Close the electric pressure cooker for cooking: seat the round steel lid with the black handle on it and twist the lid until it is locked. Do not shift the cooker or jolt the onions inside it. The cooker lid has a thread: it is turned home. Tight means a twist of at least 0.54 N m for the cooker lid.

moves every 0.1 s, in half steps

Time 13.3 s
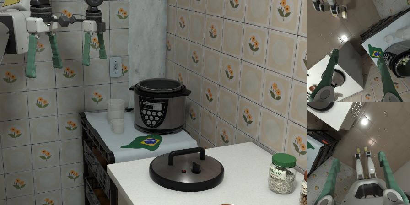C517 R416583585500600500461500408124e361497534 L441598693500600500539500592124e390507745

hold
R500492500 L500492500
R498474499e489476507 L500476500e495480503
R497458501499500497500e482454511 L498458499499500497500e494464505
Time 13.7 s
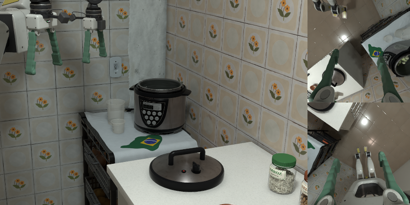C517 R416579585500600500461500408124e360495534 L441594693500600500539500592124e389506745

R497450501e479444514 L497452501e495452503
R497460501e483450514 L497460501e501452498
R502472501e491458510 L502472501e505456497
R505494497501500503500e498478506 L504492499501500503500e509476497
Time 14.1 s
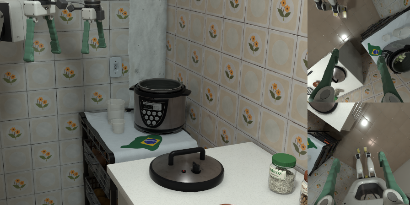C517 R416571585501600499461500408124e356484538 L441586693501600500539500592124e389495745

R505506497
hold
hold
hold
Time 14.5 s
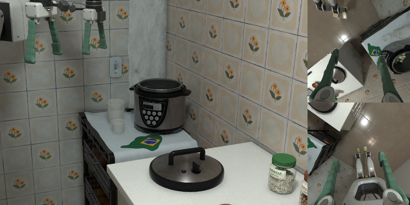C517 R417572585500600500461500408124e356483538 L441587693500600500539500592124e390495745

hold
hold
L504502499498500499500
hold
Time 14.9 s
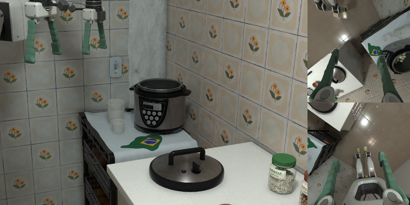C517 R417572585500600500461500408124e356483538 L442587693500600499539501592124e390495745

L503500503496502501500
L505500504494502500500
L509502505492502499500
L511502504490502499500
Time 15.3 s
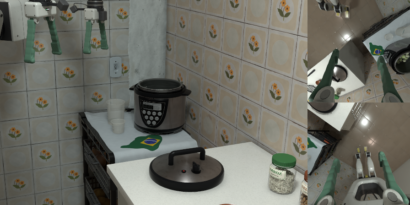C517 R416572585500600500461500408124e356483538 L443588694500600494540505591124e390498748

L513502504487502500500e493520523
L515504507487502500500e493522523
L517506507486504498500e493528527
L517508505484504497500e492534531
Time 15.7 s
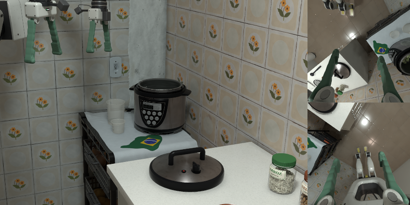C517 R416572585500600500461500408124e356483537 L446589695500599483542515589124e388503753

L519508506482504496500e492536531
L521512507482506498500
L523512507480506496500
L525516506478506495500
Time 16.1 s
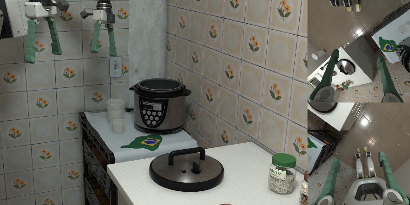C517 R416572585500600500461500408124e356483537 L451591696502595469546527584124e387512760

L526518504478508495500
L527520500479510493500
L528524498477510493500
L529528494477510493500
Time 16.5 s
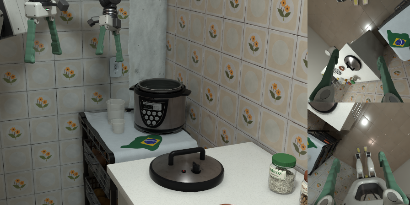C517 R416572585500600500461500408124e356483537 L457596696502588453554539575124e388525767

L532532493477512493500
L533534487476512490500e514572517
L533536481476512488500e519584514
L533540475476514488500e522580509
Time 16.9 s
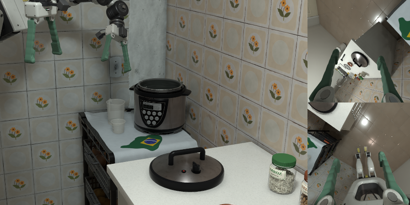C517 R416572585500600500461500408124e356483537 L464604693503578437564547561124e392541770

L534542471476516488500e527572502
L535544463477516486500e530576497
L535546455480516485500
L536544446480518483500
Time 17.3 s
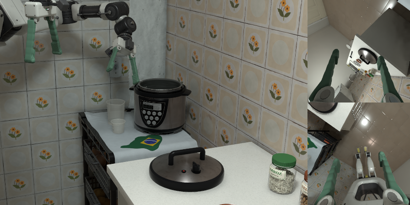C517 R416572585500600500461500408124e356483538 L471614684500566425575549543124e399558769

L531548441482520484500e544566474
L532546432483520482500e548560469
L532544426483520482500e549556463
L527544421485520481500e553552458
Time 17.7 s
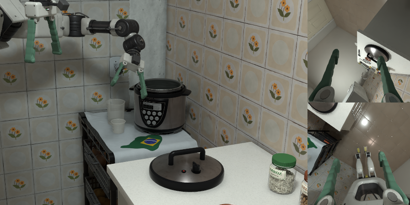C517 R416572585500600500461500408124e356483538 L478624669495555417587544523124e409572762

L523542413486522479500e553546452
L523538409486524477500e553538445
L520536404489524476500e554534442
L517532400491524476500e556528436
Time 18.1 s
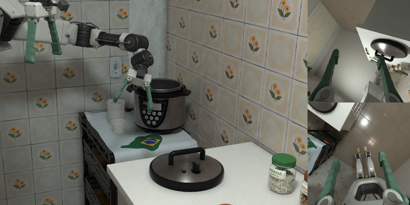C517 R416572585500600500461500408124e356483538 L482632648488548413596529502124e422581749

L512528401493524475500e552520435
L510524401494524473500e551512432
L508522402494526471500e550506428
L507518404497526470500e549500423
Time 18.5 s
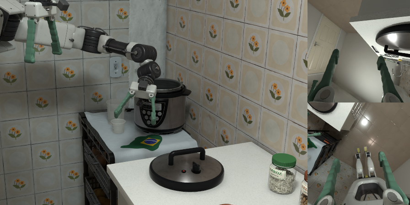C517 R416572585500600500461500408124e356483538 L484637627480547414598508481124e434584733

L507514406499526470500e543494423
L506512409500526468500e543486423
L504512415500526468500e539482424
L504506420500526466500e534476425
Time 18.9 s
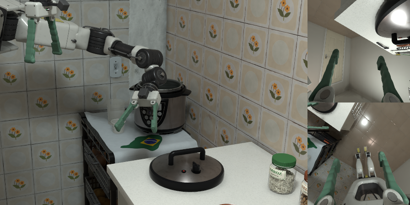C517 R416572585500600500461500408124e356483538 L485640607474551418591485462124e443581716

L506506427505526466500e528472425
L512504435506524466500e525466426
L517506445509522465500
L523508459513522464500
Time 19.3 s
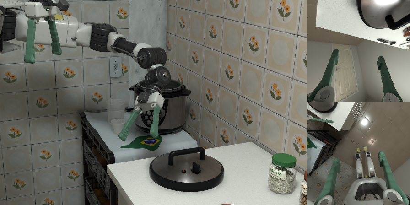C517 R416572585500600500461500408124e356483538 L488641594474562426576466444124e449574699

L531508474518520464500
L540506485520516464500
L545504497522514465500
L550498507523512467500
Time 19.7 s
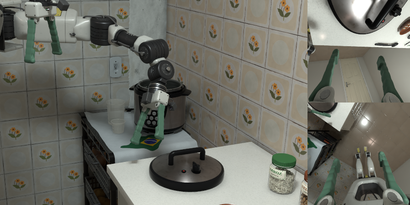C517 R416572585500600500461500408124e356483538 L496642591482576437559458432124e451565686

L554492515522510469500
L555490519522508471500
L553486523521506473500
L553482525520504475500
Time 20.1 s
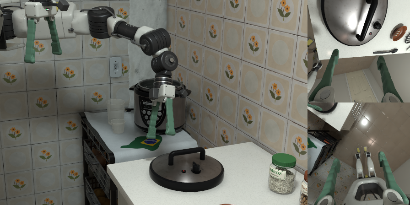C517 R416572585500600500461500408124e356483538 L509640596497588452544458420124e451556677

L550480526520502477500
L547480525517502478500
L544478527516500482500
L538480525513500485500e495470484
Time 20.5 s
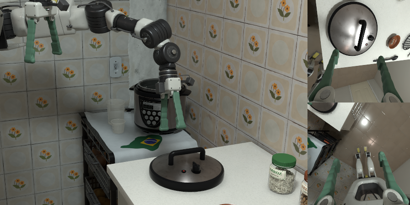C517 R416572585500600500461500408124e356483538 L519635601510593463537462415124e450550672

L535480522511500485500e496472492
L527482519510500488500
L520486515509500490500
L516488509506500494500
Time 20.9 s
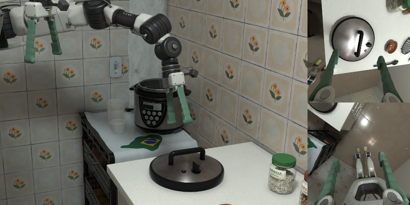C517 R416572585500600500461500408124e356483538 L525631605517594470534465412124e449545670

L509492505503500497500
L505496504
hold
hold
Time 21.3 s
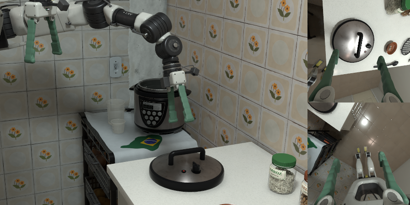C517 R416572585500600500461500408124e356483538 L526631606518594470533466412124e449544669

L501504498501500498460
L504520493501500498460
L508538488500498500460
L512556481500498500460
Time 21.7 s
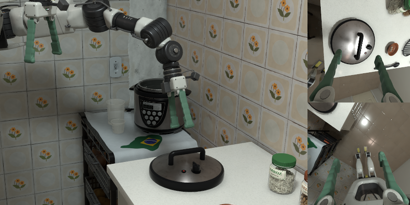C517 R416572585500600500461500408124e356483538 L527636604519594471534466412101e449547667

L516566476500500500460
L516572476500500500460
L516572476501500498468
L515562480
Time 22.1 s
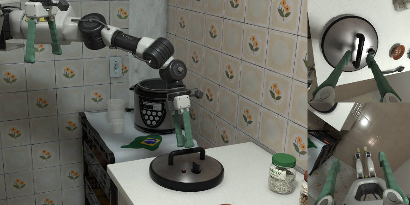C517 R416572585500600500461500408124e356483538 L530652599518594471534466412048e447561653

L511548485
L510532488
L507522492
hold
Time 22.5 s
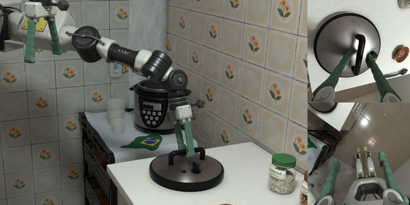C517 R416572585500600500461500408124e356483538 L531658597519594471534466412047e443571645

L503504499
hold
hold
L500500500500500500460
L499500502500500500460
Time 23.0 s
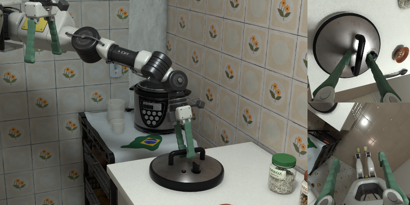C517 R416572585500600500461500408124e356483538 L532658597519594471534466412047e443572644

L502500501500500500460
L502500501500500500460
L498500499500500500464
hold
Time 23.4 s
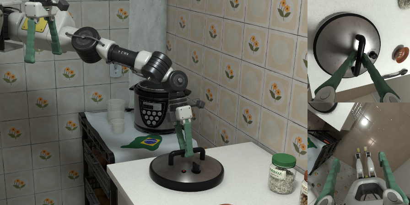C517 R416572585500600500461500408124e356483538 L532658597519594471534466412012e443572644

hold
hold
L500498500
L499488502
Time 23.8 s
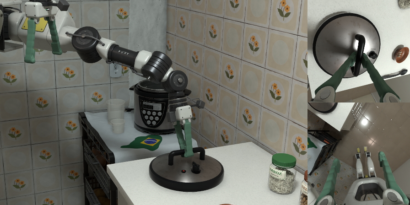C517 R417572585500600500461500408124e356483538 L531658597519594471534466412011e443572644

L499474502
L500454506
L498438512500498500500
L494424525500494500500
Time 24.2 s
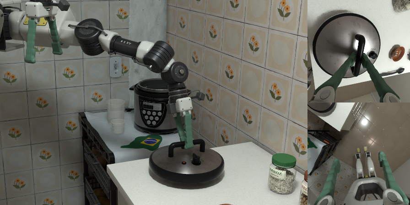C517 R417572585500600500461500408124e356483538 L531649599519594472535467412011e445565647

L490420537498490499500
L492422552497482501500
L488432563497476501500
L489440574497470501500
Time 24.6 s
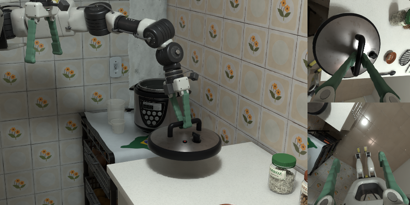C517 R417572585500600500461500408124e356483537 L530635611525594475548466419011e450551668

L489444582497466501500
L486450590499464502500
L486456596499464502500
L487464601497466503500
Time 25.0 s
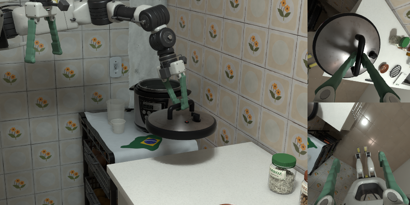C517 R417572585500600500461500408124e356483537 L528625631530594482568466436011e450545690

L488470603497466503500
L488472605497466503500e483486581
L486474605497466503500e480484576
L486478605497466501500e475478574
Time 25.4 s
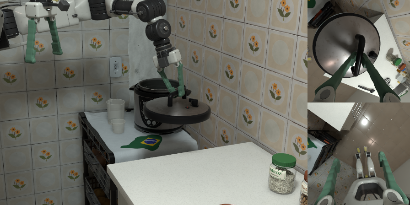C517 R417572585500600500461500408124e356483537 L525621654532594488583466457011e447543708

L486478605497468501500e471478571
L485482606497468501500e471478566
L487484607497468501500e470484562
L487484607497470501500e469488559
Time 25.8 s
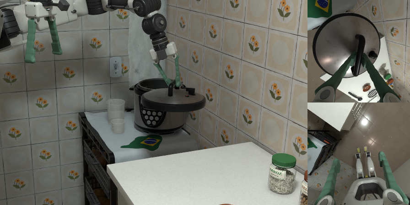C517 R417572585500600500461500408124e356483537 L523618674534594493591466477011e440539723

L485486606499472502500e469484553
L485490606500472500500e469492553
L486490605498472499500e470504554
Re500498500 L488488605498472499500e470506549
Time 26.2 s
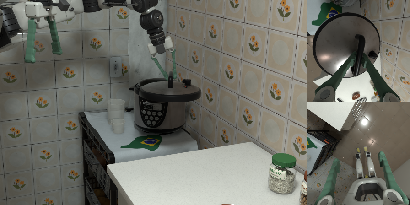C517 R417572585500600500461500408124e356483538 L521617698534594499594466497011e433538735

L486492609500472500500e469508545
L485494606500474500500e470510541
L486490605500476500500e471508537
L488490605500476500500e473506533
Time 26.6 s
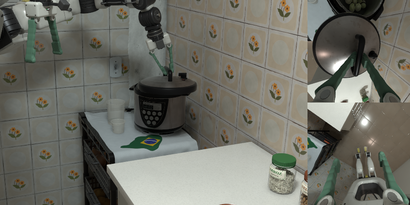C517 R417572585500600500461500408124e356483537 L518616724533594506592466518011e427540744

L485494606503476499500e476512530
L485496606503478499500e476514528
L488494605500480500500e478508524
L486496605500480500500e481508521
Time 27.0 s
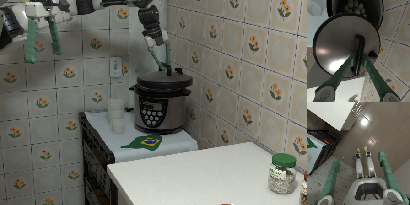C517 R417572585500600500461500408124e356483537 L516617748531594512588467533011e422543750

L486494605501480498500e484508516
L485494600503482499500e488504513
L485496594502484501500e491502508
L489496580501486498500e497498501
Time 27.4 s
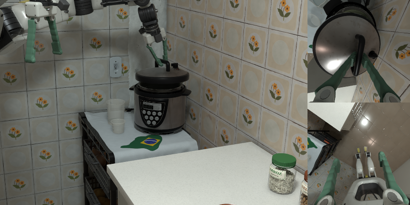C517 R417572585500600500461500408124e356483537 L513617770529594516583467544011e419544753

L491496568501488498500e499504502
L494492551503492499500
L492496537502496501500
L497492522
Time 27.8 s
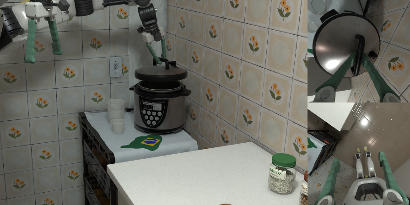C517 R417572585500600500461500408124e356483538 L512618780529594517581466548011e419545753

L498492508501498498500
hold
hold
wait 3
L497492497
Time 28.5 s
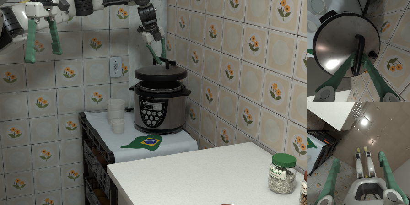C517 R417572585500600500461500408124e356483538 L512617781529594518580466549011e419545753

hold
L499492497500500500500
hold
hold
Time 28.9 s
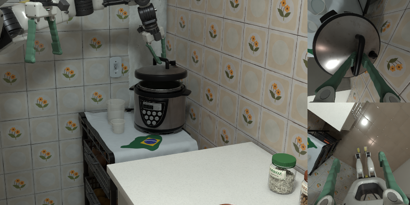C517 R417572585500600500461500408124e356483538 L512617781529594518581466549011e419545753

L496504499504500501500
L496516499506500502500
L496530499507500504500
L497536497505500504500
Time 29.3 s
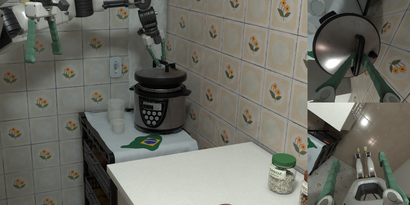C517 R417572585500600500461500408124e356483538 L512621781528594521581465548011e420547753

L499532497504500501500
L496524499
L496514499
L496504499
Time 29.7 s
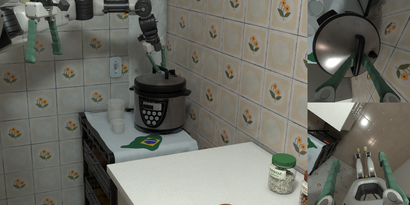C517 R417572585500600500461500408124e356483538 L511629781526594523581465547011e420549753

L499498497
hold
hold
hold
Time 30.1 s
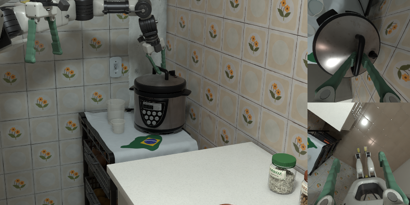C517 R417572585500600500461500408124e356483538 L511630781526594523581466547011e420550753

L499494497
hold
L499496497
L499496497
L498496499
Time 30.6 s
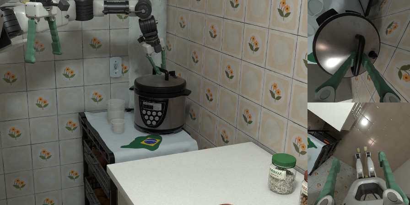C517 R417572585500600500461500408124e356483538 L512630781527594523581466547011e420550753

L498496499
L496498499
hold
L499496497
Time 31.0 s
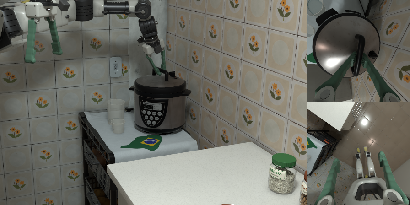C517 R417572585500600500461500408124e356483538 L511631781527594523581465547011e420550754

L499496497
L499496497500506500500
L499496497500512500500
L499496497500520500500
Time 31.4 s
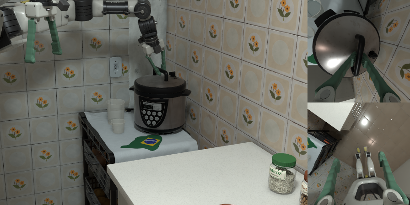C517 R417572585500600500461500408124e356483538 L512631781528594521584465542011e419550754

L499496497500526500500
L499496497500532500500
L499496497500534500500
L499496497500536500500
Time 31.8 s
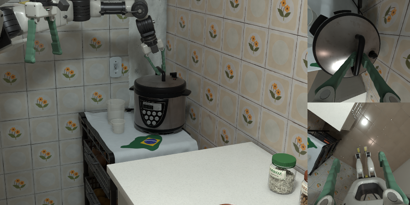C517 R417572585500600500461500408124e356483537 L512631780532594514592466520011e416551757

L499496497500536500500
L499496497500532500500
L499496497500528500500
L498496499500524500500
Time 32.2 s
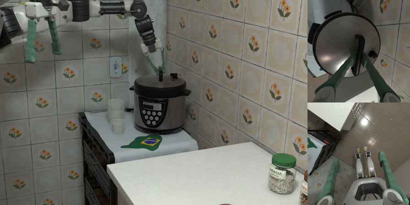C517 R417572585500600500461500408124e356483537 L512631780534594506594466499011e415552758

L498496499501522498500
L498496499503518499500
L498496499502514501500
L498496499500512500500
